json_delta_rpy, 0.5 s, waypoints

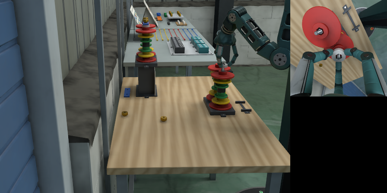R 175 -286 240, 0 0 -100, 6 100 0, 34, tips 0 -25 152, 22 13 152, -22 13 152. Base. Camera 1228 913 650, -44 -83 -35, -88 47 -1

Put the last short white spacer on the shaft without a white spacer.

{"arm": {"position": {"x": 0.3, "y": 0.8, "z": -19.2}, "rotation": {"roll": -0.2, "pitch": 0.0, "yaw": 0.1}, "grip": 0.24, "thumb": {"thumb_x": 0.0, "thumb_y": -1.3, "thumb_z": 0.2}, "index": {"index_x": 1.1, "index_y": 0.0, "index_z": 0.0}, "middle": {"middle_x": -1.2, "middle_y": 0.6, "middle_z": 0.1}}}
